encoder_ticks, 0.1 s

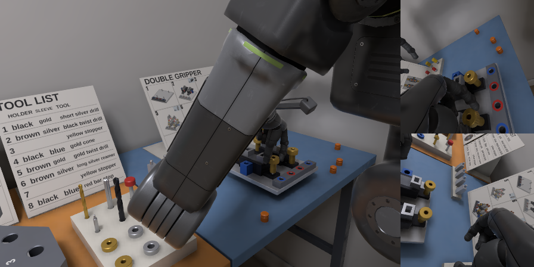R joints 50 27 -41 73 75 -78 -49, 535 -136 152, 0 0 -100, 25 97 0, 21, tips 15 22 124, 15 73 125, 6 44 74, -10 40 66, -22 39 60. L joints 22 24 -52 120 31 -74 4, 325 -8 99, 1 -1 -100, -53 85 -1, 4, tips 0 -33 124, 30 -59 125, 7 -45 70, -10 -42 62, -21 -40 56. Torso joints 396. Base. Camera -187 456 425, 84 -42 -36, -46 -88 -4
2617,2351,1586,2883,2901,1162,1487,21,15,22,124,15,73,125,6,44,74,-10,40,66,-22,39,60,2299,2318,1457,3410,2402,1208,2095,4,0,-33,124,30,-59,125,7,-45,70,-10,-42,62,-21,-40,56,396,0,0,2048

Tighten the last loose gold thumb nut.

2617,2351,1586,2884,2901,1162,1487,21,15,22,124,15,72,125,6,44,74,-10,40,66,-21,39,60,2299,2317,1457,3408,2402,1209,2094,8,0,-30,124,31,-64,125,7,-45,69,-10,-42,62,-21,-40,56,396,0,0,2048
